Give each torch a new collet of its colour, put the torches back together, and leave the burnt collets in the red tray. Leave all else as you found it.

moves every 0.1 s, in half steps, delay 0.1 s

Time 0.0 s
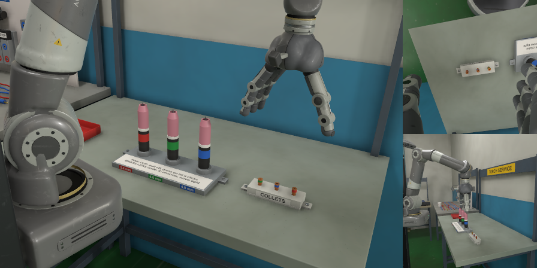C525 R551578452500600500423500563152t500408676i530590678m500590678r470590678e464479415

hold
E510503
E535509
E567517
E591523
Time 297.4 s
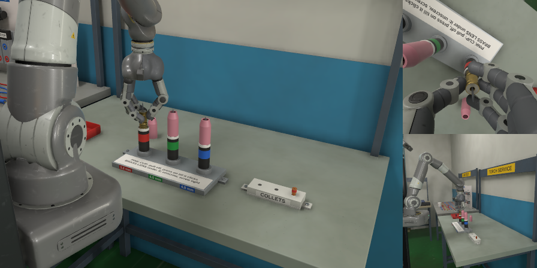C525 R464606516500600500402500478016t500483676i530506675m500522680r470505675e446481436

R501500502500434500500t500507498i500502501m500486496r500502501
R500498500500476500500t500508497m500484494
R500500500500496500500m500483494
Rt500507497m500486495
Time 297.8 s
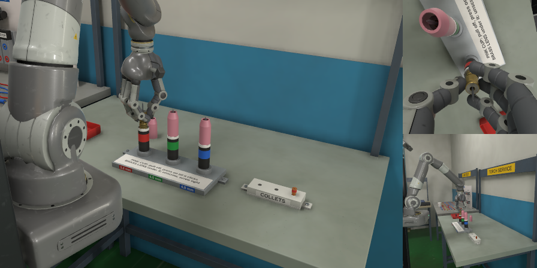C525 R464606517500600500418500443016t500483676i530507676m500522680r470507676e447481437

Rt500506498m500488496
Rt500503499m500495499
R499500498500502500500t500499500m500501500
R498500497t500498500i500502500m500502500r500502500
R496500495500502500500t500497500i500504500m500503500r500504500
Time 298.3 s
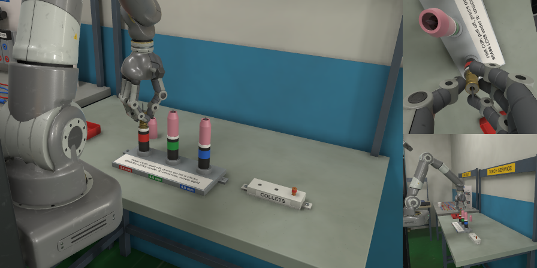C525 R463606517500600500418500443019t500481676i530507676m500524680r470507676e447481436

R495500497500512500500t500496500i500505500m500504500r500505500
R496500498500526500500t500492499i500513501m500505499r500513501
R499500498500554500500t500493499i500512501m500501498r500512501
R500500500500582500500i500510501m500498498r500510501
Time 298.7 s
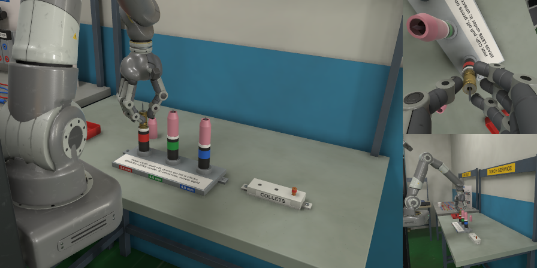C525 R463606516500600500410500457029t500475676i530517677m500528679r470516677e447481436

R501500502500596500500t500499500i500505501m500497499r500505501
R500500500500600500500t500501500
R500498500500602500500m500498500
R502498499500600500500
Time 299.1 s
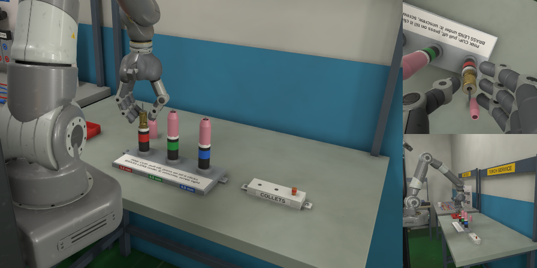C525 R463606516500600500407500538029t500473676i530523678m500525678r470523678e445481436

R500500500500600500500t500501500
R500500500500600500500r500501500
R500500500500600500500e484500505
R500500500500600500500
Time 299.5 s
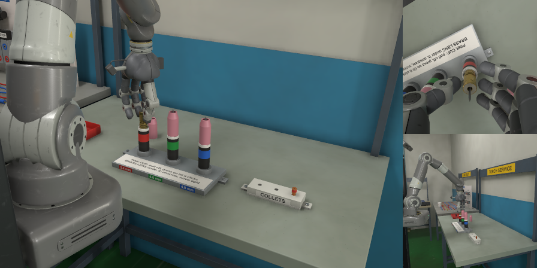C525 R463606516500600500460500592027t500474676i530523678m500524678r470524678e442481437

R500500500500600500500
R502500499500600500500
R500500500500600500500
R500500500500600500500
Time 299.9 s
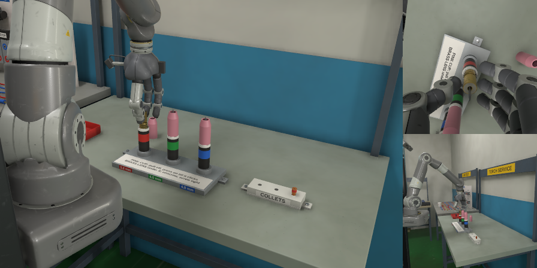C525 R463606516500600500535500594027t500474676i530523678m500524678r470524678e440481438

R500500500500600500500
R499500498500600500500
R499500498500600500500
R500500500500600500500
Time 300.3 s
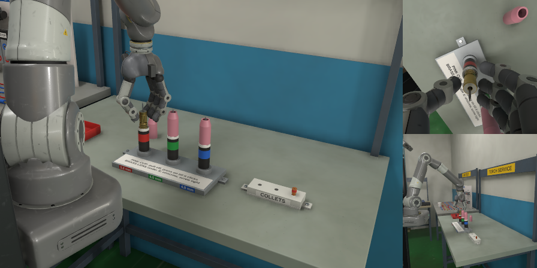C525 R463606516500600500590500543027t500474676i530523678m500524678r470524678e438481438

R501500502500600500500
R500500500500600500500e479504506
R500500500499600498500
R499500498499600498500
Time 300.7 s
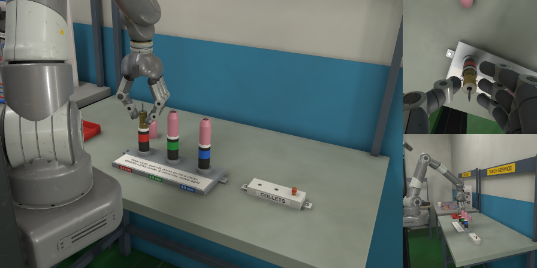C525 R463606516500600500597500477027t500474676i530523678m500524678r470524678e435482439

R500498500500602500500
R502500499500604500500
R500500500500604500500
R500500500500604500500
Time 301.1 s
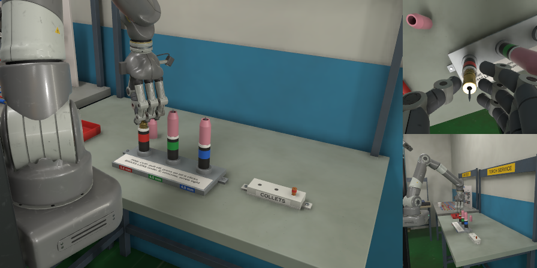C525 R463606516500600500543500410027t500474676i530523678m500524678r470524678e430482440

R500500500500604500500
R500500500500604500500
R500500500499580498500
R500500500499538498500
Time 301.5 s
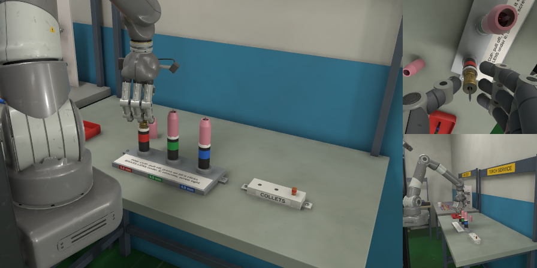C525 R463606516500600500477500403027t500474676i530523678m500524678r470524678e427483441

hold
hold
Rt500504500i500496500m500496500r500496500
Rt500511500i500490500m500489500r500489500
R501500502t500508498i500496499m500496499r500496499
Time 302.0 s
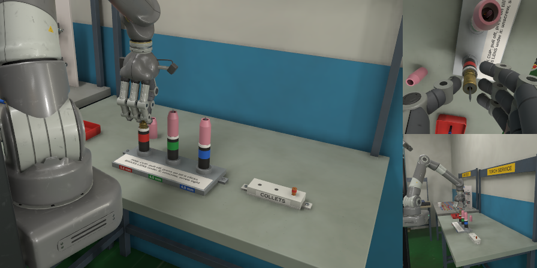C525 R463606516500600500468500405026t500474676i530523678m500523678r470523678e425484442

R502500503500498500500t500499500i500498500m500501500r500498500
R502500503t500504499i500498500m500496499r500498500
R502500503500496500500t500518493i500491497m500487496r500491497
R501500504500486500500t500531485i500484494m500480493r500484494
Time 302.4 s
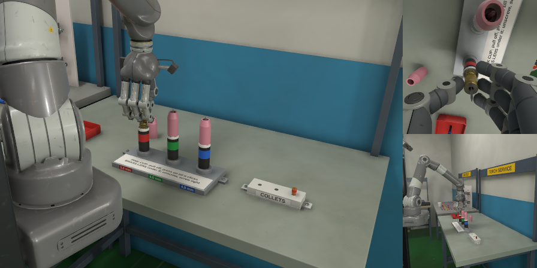C525 R463606517500600500469500405019t500480675i530516678m500522679r470517678e425484442

R500500503500470500500t500533482i500483493m500476491r500483493
R497500500501436502500t500530483i500489495m500474490r500489495
R496500495501404502500t500529484i500494498m500470489r500494498
R495498494502394499500
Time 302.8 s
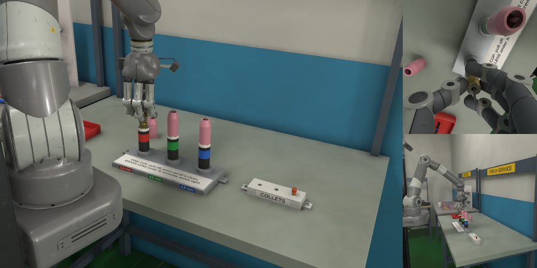C525 R463606518500600499496499400015t500486674i530500671m500524679r470500671e427484442

R495498494502394499500t500526486i500500501m500470489r500500501
R497500492501394502500t500525487i500501501m500471490r500501501
R499500493501394502500t500522488i500503501m500472490r500502501
R501498492501396502500t500521490m500473491r500503502
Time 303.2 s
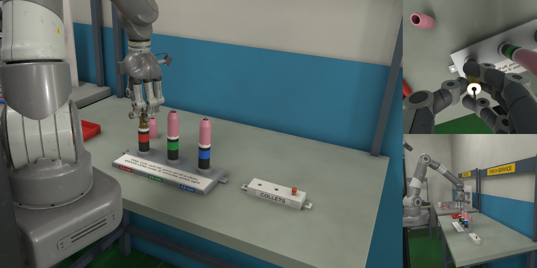C525 R462606517500600500576500435015t500486674i530499671m500525679r470499671e433482440

R501498492500398500500t500520490i500503501m500474491
R502500493500398500500t500520491i500502501r500502501
R502500493500398503500t500519490
R503500495500398503500t500519491i500501501r500501500
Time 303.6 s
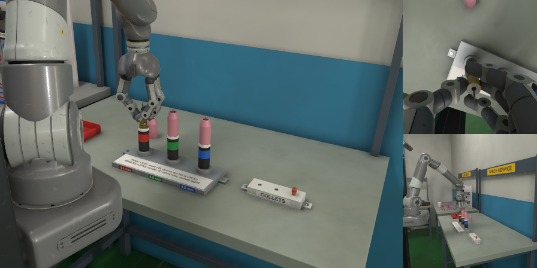C525 R461606516501600500600499508016t500486674i530502672m500524679r470502673e437481438

R505500496501398502500t500518492i500501501m500475492e506498495
R505500496500400500500r500501501
R505500496498400501500
R506500498498400501500
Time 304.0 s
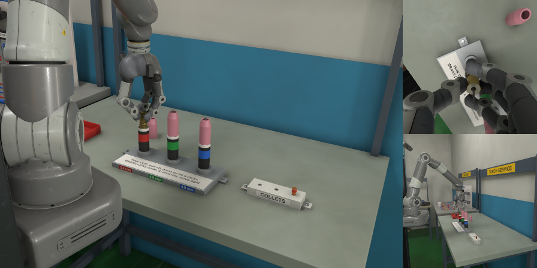C525 R462605515501600500566499575016t500485675i530503673m500524679r470503673e438481437

R506500498500400500500t500517492
R504500499500398500500t500515493i500502501m500477492r500501500
R506500501498398501500t500514494r500502501
R506500501498400501500m500477493
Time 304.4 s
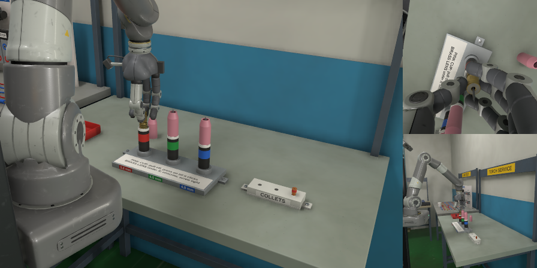C525 R463605515501600501494499600016t500485675i530503674m500524679r470503674e441480436

R504500502498400501500m500478493
R504500502500400500500t500513494
R502500503500400500500t500513495i500501501r500501500
R502500503499400498500t500512495i500502501
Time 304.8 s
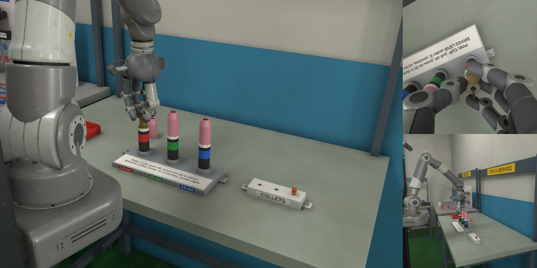C525 R464605515500600500434500575016t500485675i530504674m500524680r470505675e443480436

R501500504499400498500m500479493r500501500
R500500503500400500500t500511495r500501500
R500502503500400500500m500480493
R500502503500400500500
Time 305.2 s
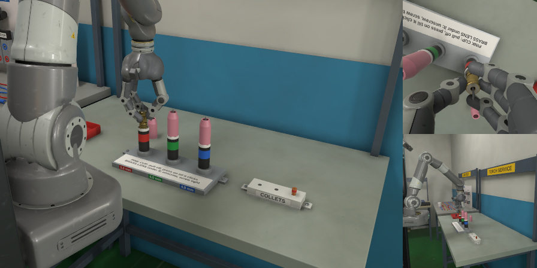C525 R464605516500600500400500498016t500484675i530506675m500523680r470506675e446481436

R500500503500402500500t500514495i500499500m500479493e502502503
R498500501500434500500t500515494m500478493r500499500
R498500501499474498500
hold
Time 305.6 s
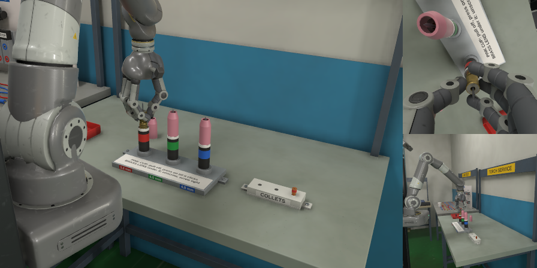C525 R464605517500600500418500443016t500484676i530505675m500523680r470506675e447481436

Rt500513495i500501500m500481494
Rt500510496m500484495r500501500
R499502498t500504498m500493498
Rt500499500m500501500
R498500497500502500500t500498500i500501500m500502500r500502500
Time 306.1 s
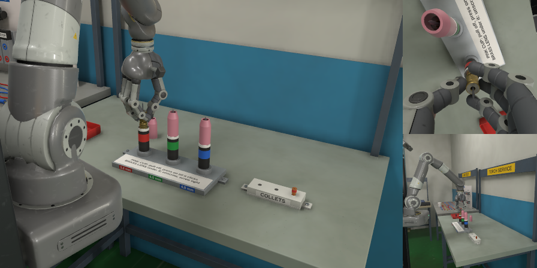C525 R464605517500600500418500443017t500483676i530506675m500523680r470506675e447481437

R495502494500504500500t500498500i500503500m500503500r500503500
R493502495500512500500t500497499i500504500m500504499r500504500
R496500498500526500500t500493500i500513502m500505499r500512502
R499500498500554500500t500493499i500514502m500501499r500513502
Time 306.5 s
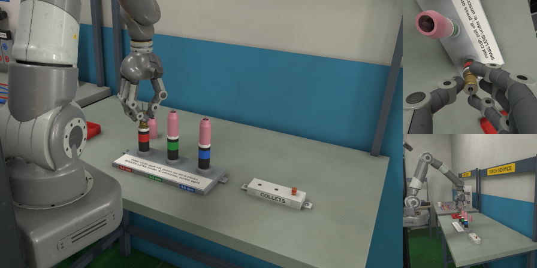C525 R463605516500600500414500449026t500478676i530509675m500527679r470510675e446481436

R500500500500582500500i500511502m500497499r500511502
R500500500500596500500t500498500i500506502r500507502
R500500500500600500500t500501500i500503501
R500500500500600500500m500498500
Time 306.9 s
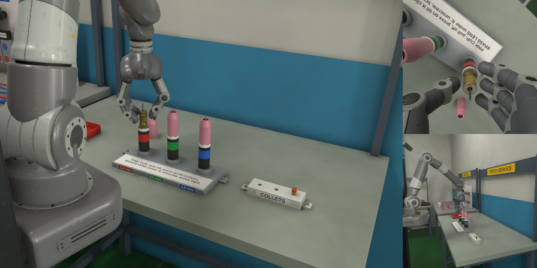C525 R463605516500600500400500509030t500472676i530522678m500526678r470523678e445481436

R500498500502600499500i500501500
R500498500500602500500i500501500
R500500500500600500500
R501500502500600500500
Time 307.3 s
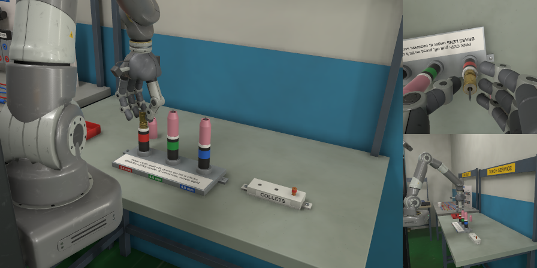C525 R463605516500600500435500576027t500474675i530524678m500524678r470523678e443481437

R502500499500600500500
R500500500500600500500
R500500500500600500500
R500500500500600500500e482502504
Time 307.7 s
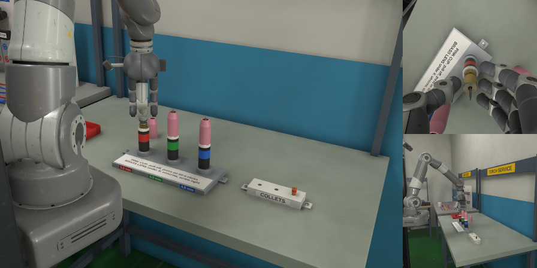C525 R463605516500600500507500600027t500474675i530524678m500524678r470523678e441481437

R499500498500600500500
R499500498500600500500
R502500499500600500500
R500500500500600500500
